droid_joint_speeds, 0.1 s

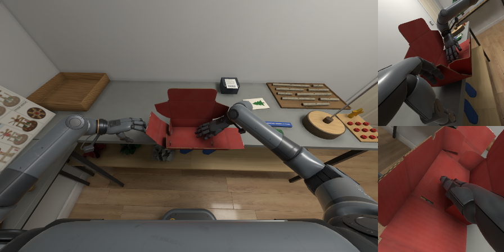R joints 26 45 -35 104 74 -74 -43, 512 -145 783, -3 -10 -99, 11 99 -10, 29, tips 59 103 74, 33 142 97, 6 154 100, -22 144 97. L joints -9 62 2 122 105 -55 -52, 457 241 876, 15 -34 -93, -38 84 -37, 70, tips 17 -4 123, 27 -90 125, 6 -90 124, -16 -90 121. Torso joints 621. Base. Head 0 52. Camera 121 2 1370, 62 0 -78, 0 -100 0

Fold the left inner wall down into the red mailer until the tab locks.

[0.00, 0.00, 0.00, 0.00, 0.00, 0.00, 0.00, 0.72, 0.000, 0.000, 0.000, 0.000, 0.000, 0.000, 0.000, -0.009, 0.012, 0.000, 0.000, 0.000, -0.42, -0.17, -0.19, 0.61, -0.74, 0.94, 0.64, 0.27, 0.000, 0.000, 0.000, 0.000, 0.000, 0.000, 0.000, 0.000, 0.000, 0.000, 0.000, 0.000, 0.001, 0.000, 0.000, 0.00, 0.00, 0.00]
